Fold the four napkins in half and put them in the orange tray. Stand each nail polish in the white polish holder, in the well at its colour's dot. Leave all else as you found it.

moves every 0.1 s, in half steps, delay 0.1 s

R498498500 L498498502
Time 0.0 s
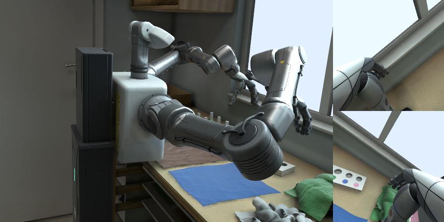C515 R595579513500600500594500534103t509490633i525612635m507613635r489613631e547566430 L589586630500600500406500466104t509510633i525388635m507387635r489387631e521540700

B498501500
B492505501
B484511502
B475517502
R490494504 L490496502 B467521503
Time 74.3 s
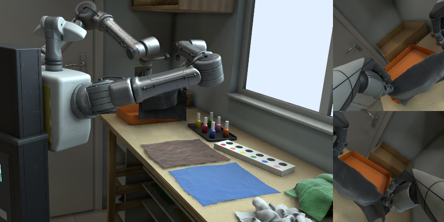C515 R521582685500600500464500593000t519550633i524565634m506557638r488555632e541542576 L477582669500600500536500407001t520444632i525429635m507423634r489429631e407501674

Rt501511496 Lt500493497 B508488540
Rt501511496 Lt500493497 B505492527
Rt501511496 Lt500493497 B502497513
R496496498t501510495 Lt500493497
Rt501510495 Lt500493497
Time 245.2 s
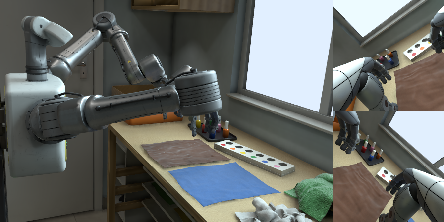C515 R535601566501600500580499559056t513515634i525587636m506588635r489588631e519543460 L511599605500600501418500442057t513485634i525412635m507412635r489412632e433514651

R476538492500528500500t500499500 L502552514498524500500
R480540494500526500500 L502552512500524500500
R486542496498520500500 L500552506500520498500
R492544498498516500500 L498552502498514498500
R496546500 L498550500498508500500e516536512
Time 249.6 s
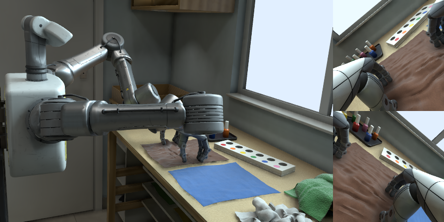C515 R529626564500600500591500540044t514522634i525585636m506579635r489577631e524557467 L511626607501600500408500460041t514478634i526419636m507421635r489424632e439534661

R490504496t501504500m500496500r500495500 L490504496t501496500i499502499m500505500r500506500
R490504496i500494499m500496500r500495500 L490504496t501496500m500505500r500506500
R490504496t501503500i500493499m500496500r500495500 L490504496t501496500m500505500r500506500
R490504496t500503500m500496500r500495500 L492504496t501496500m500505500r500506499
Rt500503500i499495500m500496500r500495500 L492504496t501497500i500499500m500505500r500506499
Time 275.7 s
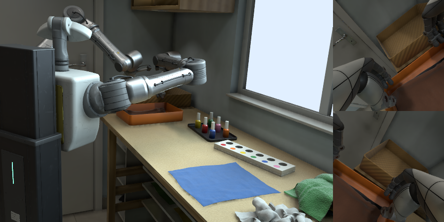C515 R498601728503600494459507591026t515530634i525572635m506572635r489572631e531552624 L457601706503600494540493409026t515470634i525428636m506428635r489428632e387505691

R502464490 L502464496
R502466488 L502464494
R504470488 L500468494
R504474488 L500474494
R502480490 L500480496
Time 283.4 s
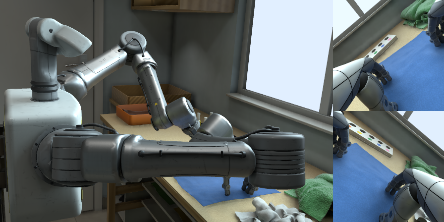C515 R560625502499600500592501540053t513516634i525585635m506586635r489586631e551560403 L541625545500600500408500460053t513484634i525415635m506415635r489414631e467529593

L498498498
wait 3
L498500500
R498500500
R498502500 L498502500
hold
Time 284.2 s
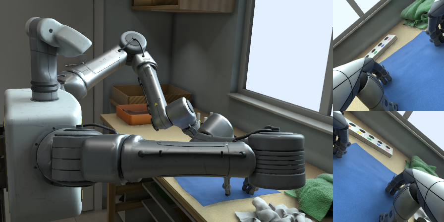C515 R560625501499600500592501540053t513516634i525585635m506586635r489586631e551560403 L541625545500600500408500460053t513484634i525415635m506415635r489414631e467529593

L498502500
R498502498
Li500499500
hold
L500502500
R498502500
hold
L498502500m500499500
hold
Rm500499501 Li500498500
R498502498t501505500i500497500m500497500r500496500 L498502498t501496499i500503500m500503500r500503500
R496502498t501506500i500495500m500495500r500495500 L496502498t501495500i500505500m500504500r500505500
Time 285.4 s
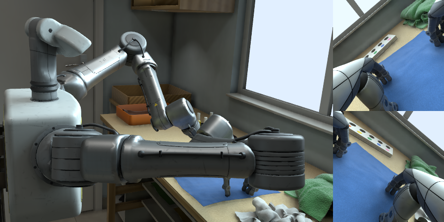C515 R560626501500600500592500540053t513516634i525585635m506586635r489586631e551561403 L541626545500600500408500460053t513484634i525415635m506415635r489414631e467530593

R492504496r500495500 L492502498m500504500
R490502496t501505500i500496500m500495500r500495500 L490502496t501496500m500504500r500505500
R492502496t501504500i500496500m500495500r500495500 L490502496t501496500i500505500m500504500r500505500
R492502496t501504500i500496500r500495500 L492502496t501497500i500505500m500504500r500505500
R492502496t501504500i500496500m500496500r500495500 L492502496t500497500m500504500r500505500
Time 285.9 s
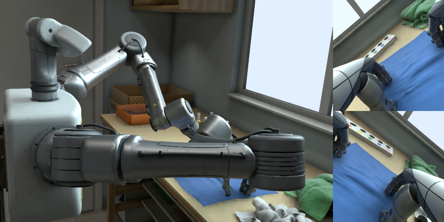C515 R559626501500600500592500540040t514523634i525579635m507580635r489578631e551561403 L540626544500600500408500460041t514477634i525418636m506421635r489422631e467530594

R492502496t501504500i500496500m500496500r500495500 L492504496t501497500i500506500m500504500r500505500
R492502498t501504500i500496500m500496500r500495500 L490504496t501497500i500506500m500504500r500505500
R490504498t501504500i500496500m500496500r500495500 L490504496t501497500m500504500r500505500
R490504496t501504500i500496500m500496500r500495500 L490504496t501497500i500501499m500504500r500505500
R490504496t501504500i500495500m500496500r500495500 L490504496t501497500m500504500r500505500
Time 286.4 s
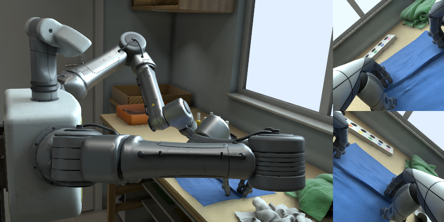C515 R557626500500600500592500540030t515529634i525575635m507575635r489571631e551561403 L539626544501600500408501460033t515473634i525421636m506426635r489428631e466530594

R492504496t501504500m500496500r500495500 L490504496498500502500t501497500m500504500r500505500
R490504496i500499500m500496500r500495500 L492504496t500497500m500504500r500505500
R490504496t501504500m500496500r500495500 L492504496t500498501i500499501m500504501r500505500
R490504496m500495500r500495500 L490504496t500498501m500504501r500505500
R492504496t501504500m500495500r500495500 L490504496t500497500m500505500r500505500
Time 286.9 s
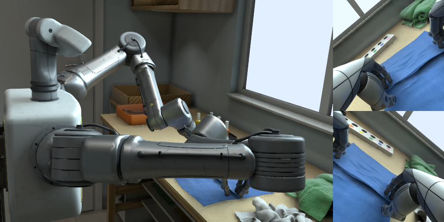C515 R556625500500600500592500540021t516535634i525576636m507569635r489562631e551561402 L537626543500600500408500460025t516467634i525421635m507430635r489437631e466530594

R492504496t501503500m500495500r500495500 L490506496t501495500m500500499r500505500
R492504496t501503500m500495500r500495500 L490504496t501495500r500505500
R490504496t501503501m500495500r500494500 L490504496m500499500r500505500
R490504494t501503501m500494500r500494500 L490504496t501496500r500505500
R490504494t501504500m500499500 L490504496t501496500r500505500
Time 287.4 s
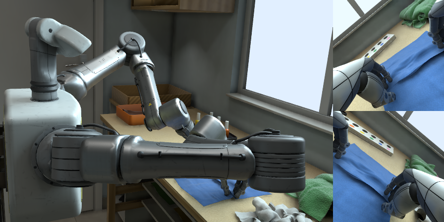C515 R555625499500600500592500540014t517539634i525575636m507564636r489555632e551561402 L536625542500600500408500460022t516462634i525419636m507430635r489444631e466530594

Rt501505500 L492504496t501496500
Rt501505500 L494504496t501496500
R496502498t501505500 Lt501496500
Rt501506500 Lt501496500
Rt501506498i499496499m500497499r500511500 Lt501496500
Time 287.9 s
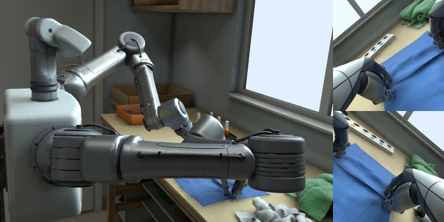C515 R553625498500600500592500540007t518546635i525574636m507564636r489551632e551561402 L535625542500600500408500460015t517456634i525419636m507429635r489449631e465530595

Rt501512495i499491498m500494498 Lt501496500
Rt502519491i499487497m499492497r500508500 Lt501496500i499503499r500498500
Rt501517492m499492497 Lt501493497i499507499m500503499r500483500
Rt501515493 Lt501485494i499511498m500506498r500484500
Rt501514493 Lt502481491i499512498m500507498
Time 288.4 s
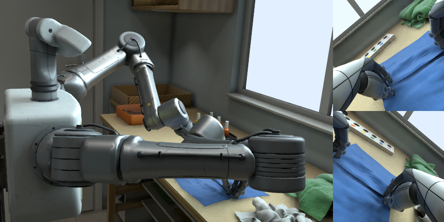C515 R553626498500600500592500540000t519553633i525569635m506563635r489561632e551561402 L535625542500600500408500460010t518452635i525423635m507429635r489445631e465530594

Rt501514493 Lt501486493
Rt501514494 Lt500492496
Rt501514494 Lt499494498m499504499
Rt501514494 Lt499495498
R498498498t501513494 L496500500t499494498
R498496498t501513494 L496496500t499494497i500506498r500501500
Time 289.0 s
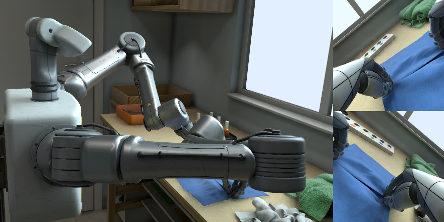C515 R553626498500600500592500540000t519554632i525569635m506562635r489561631e551561402 L535626542500600500408500460000t521439629i524429635m506434634r489432631e466530594

R500490498t501513494 L498490500t499494497m500504499
R500482500t501513494 L498484498t499494497
R498476500t501513494 L498478498t499494497
R496474500500500498500t501512494 L498474498t499494497
R498474500t501512494 L498474500t499494497
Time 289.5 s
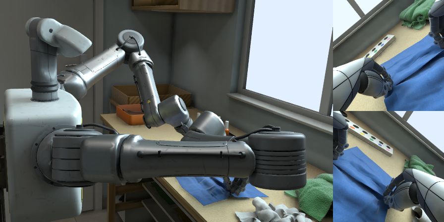C515 R553621498500600500592500540000t519555632i525569635m506557633r489561631e550558401 L535622542500600499408499460000t521438629i525429635m506438633r489433631e464527594

R498474500t501512495 L498474500t499495497
R498482498t501512495 L498480500t498512505i500501501m501500502r500504500
R498490500t501512495 Lt497516505i500502501m501501502r500505500
Rt501512494i498491497 Li500503501m500502502r500505500
Rt501512494 Li500505500m500504500r500506500
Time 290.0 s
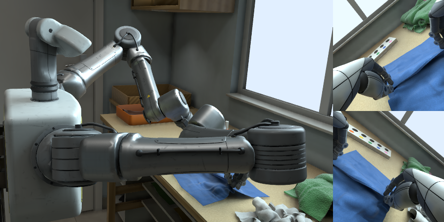C515 R553618498500600500592500540000t520555632i525569635m506557633r489561631e550556401 L534618542500600499408499460000t519449633i525430635m507438635r489437632e462525594

Rt501512495 Li500506500m500505500r500505500
Rt501512495i499490497 Li500506500m500505500r500505500
Rt501512495 Lt499505500i500506500m500498500r500498500
R498498500500502500500t499503498i499494498m500504501r500504500 L498498500500502500500t499509500i500501500m500493500r500493500
R498498500500504500500t496482502i499504500m501516502r500514501 L500498500502504498500t498511500i500495500m500489500r500491499
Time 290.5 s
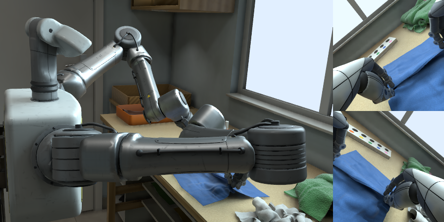C515 R553618498500600500592500540000t520556632i525570635m506557633r489561631e550556401 L534618542499600500408499460000t517456634i525438636m507442635r489442632e462525594

R500498500t494469503i500513500m501521502r500519500 L502498500t498512500i500491500m500489500r500490500
R500500498t494464502i500516500m500523501 L502500498t498512500i500489500m500489500r500489500
R500500498t496475500i500511500r500512499 L504500498t498512500i500489500m500489500r500488500
R502502498 L508500498t498511500i500488500m500489500r500488500
Rr500505500 L508500498t498511500i500489500m500489500r500488500
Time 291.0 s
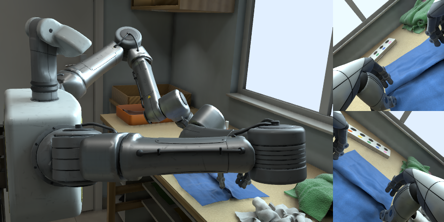C515 R554618498500600500592500538049t513519634i525584635m506584635r489583631e550556401 L536618542500600500408500462037t514476634i525423636m507423635r489423631e463525594

R502500500r500502500 L508502498
R502500500 L508500498
L508500500
R500500500 L506498500
R500500500
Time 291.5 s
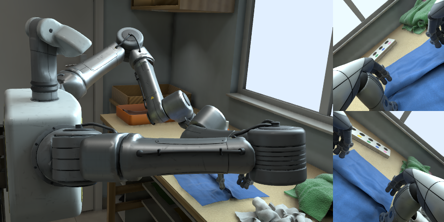C515 R555619498500600500592500538051t513517634i525584635m506584635r489585631e550557401 L538619542500600500408500462051t513483634i525416636m507415635r489415631e464526593

L500498498
hold
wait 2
R498502500 L498502500
R498508500 L498508500
R498514500 L498514500
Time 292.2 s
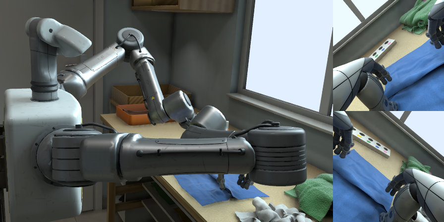C515 R555619498500600500592500538051t513517634i525584635m506584635r489585631e550558401 L539619541500600500408500462051t513483634i525416636m507415635r489415631e465527593

R498516498 L498518500
R498518498 L498518500
R498516500 L498516500
R498512500 L498512500
R498508498 L498510500
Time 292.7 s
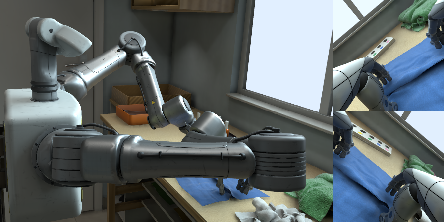C515 R555623498500600500592500538051t513517634i525584635m506584635r489585631e550560402 L539623542500600500408500462051t513483634i525416636m507415635r489415631e466529594

R498504498
hold
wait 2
R498500500 L498500500
L498502498
R498500500
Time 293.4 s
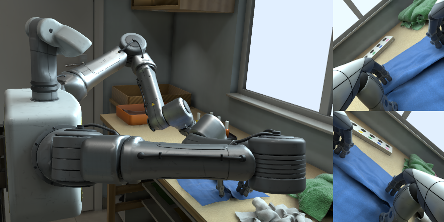C515 R555625498500600500592500538051t513517634i525584635m506584635r489585631e551561402 L539625542500600500408500462051t513483634i525416636m507415635r489415631e467531594

R498500500
L498500500
hold
R498500500 L498502500
hold
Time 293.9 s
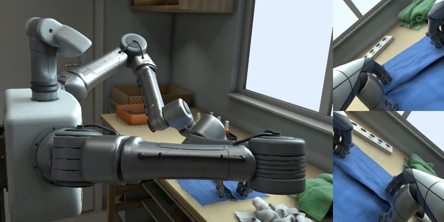C515 R555625498500600500592500538051t513517634i525584635m506584635r489585631e551562402 L539626541500600500408500462051t513483634i525416636m507416635r489415631e467531594

L498500500500500502500
Rt500502500i500499500m500499500r500498500 L498502500t501497500i500502500m500502500r500502500
R496500498t501505500i500496500m500496500r500495500 L496502500t501494500i500505500m500505500r500505500
R494500498 L494502498
R494500498t501504500i500496500m500496500r500495500 L492502498t501495500i500506500m500505500r500505500
